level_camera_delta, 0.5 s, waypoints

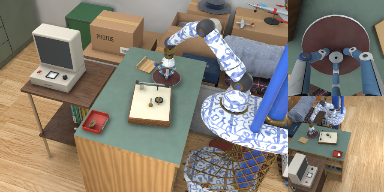R 190 1187 1482, -1 100 1, 7 -1 100, 42, tips 0 -29 147, 26 15 147, -24 14 147. Base. Camera 2070, 2 68 73, 100 -3 0

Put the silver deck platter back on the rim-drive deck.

R500500500500500500476t500512497i487492496m514492495 B500500500
